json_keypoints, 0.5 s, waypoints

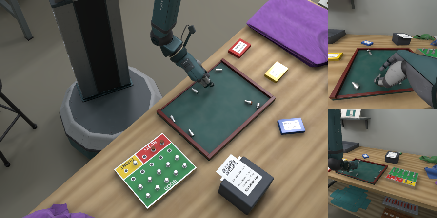R 462 300 39, 9 60 -80, 100 -8 5, 14, tips 15 27 124, 15 68 126, 6 43 74. Camera 1164 -145 1133, -50 19 -84, 38 93 -1
{"arm": {"points": [451.4, 228.3, 134.2, 444.9, 301.5, 37.9, 478.8, 298.7, 39.5], "thumb": [15.1, 26.8, 124.4], "index": [15.3, 68.1, 125.5], "middle": [6.0, 43.5, 73.8]}}

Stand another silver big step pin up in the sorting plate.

{"arm": {"points": [428.3, 282.0, 157.2, 445.6, 294.8, 38.1, 470.1, 312.3, 47.8], "thumb": [15.1, 28.0, 124.4], "index": [15.3, 65.7, 125.5], "middle": [6.3, 43.5, 74.6]}}
